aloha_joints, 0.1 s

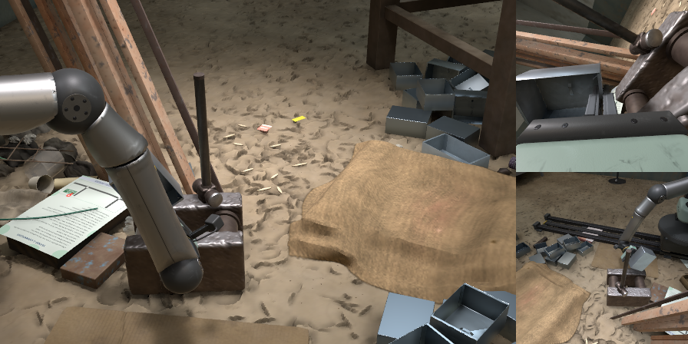R joints 50 90 -10 75 -76 -97 -104, 511 -327 207, 88 47 1, 24 -44 -86, 4. Torso joints 27. Base. Camera -538 -801 951, 83 22 -51, 24 -97 -2
[0.878, 1.572, -0.172, 1.314, -1.329, -1.688, -1.810, 0.04, 0.027, 0.000, 0.000, 0.000]

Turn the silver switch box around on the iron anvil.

[0.888, 1.560, -0.155, 1.348, -1.312, -1.670, -1.682, 0.00, 0.027, 0.000, 0.000, 0.000]
